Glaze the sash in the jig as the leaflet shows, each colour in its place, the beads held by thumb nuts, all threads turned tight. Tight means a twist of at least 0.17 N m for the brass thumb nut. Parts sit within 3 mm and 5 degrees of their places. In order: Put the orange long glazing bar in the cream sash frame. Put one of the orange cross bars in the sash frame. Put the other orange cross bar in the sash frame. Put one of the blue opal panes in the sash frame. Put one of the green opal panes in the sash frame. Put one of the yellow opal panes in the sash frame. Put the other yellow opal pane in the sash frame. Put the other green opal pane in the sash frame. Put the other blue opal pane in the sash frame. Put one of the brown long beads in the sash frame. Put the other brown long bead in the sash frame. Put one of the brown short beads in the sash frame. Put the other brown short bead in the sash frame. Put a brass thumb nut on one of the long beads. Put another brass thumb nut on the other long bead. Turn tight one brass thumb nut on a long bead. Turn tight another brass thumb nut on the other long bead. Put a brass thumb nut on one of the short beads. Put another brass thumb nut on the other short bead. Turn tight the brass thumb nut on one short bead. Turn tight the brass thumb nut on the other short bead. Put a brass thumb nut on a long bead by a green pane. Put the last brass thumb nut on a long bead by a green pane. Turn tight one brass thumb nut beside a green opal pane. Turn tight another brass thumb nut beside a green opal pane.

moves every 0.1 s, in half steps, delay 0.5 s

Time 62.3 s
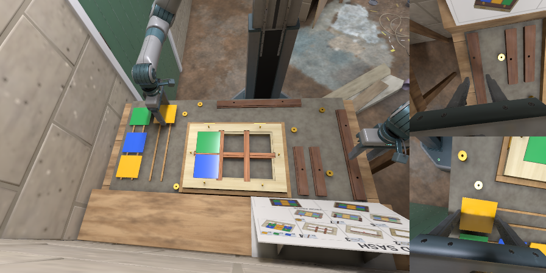C561 R423705391500600500491500400099e434640475 L611698321500600500401500510049e675603370

R657492418498408499500
R660496415498406499500
R660500415499406497500
R660504415501406498500
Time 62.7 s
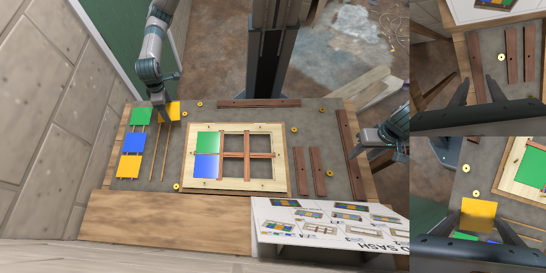C561 R430697387499600500506500400099e431639470 L611698321500600500401500510049e675603370

R660510415501408498500
R658512416499410497500
R642514425499418497500
R620512438498430499500
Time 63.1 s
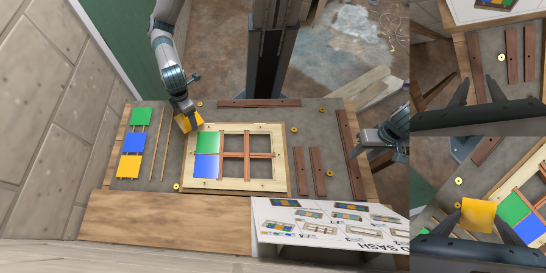C561 R457696372499600500557501418099e433642453 L611698321500600500401500510049e675603370

R583508456498450499500
R550504474498470499500
R523500490
hold
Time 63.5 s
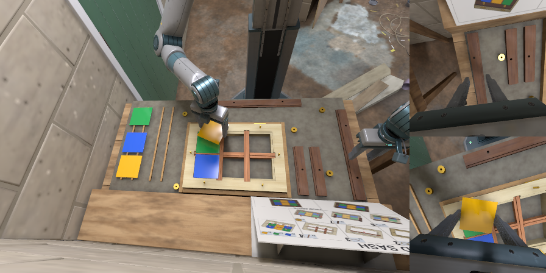C561 R483698358499600501590501457099e443644431 L611698321500600500401500510049e675603370

hold
R500498500
hold
hold
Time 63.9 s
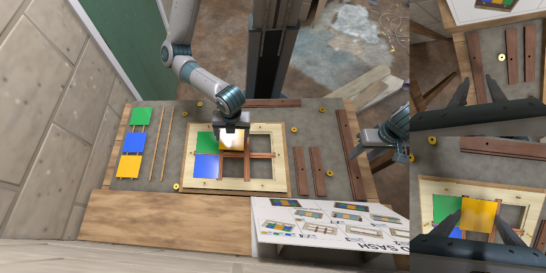C561 R499700349499600500599501489099e451644418 L611699321500600500401500510049e675602370

hold
hold
hold
hold
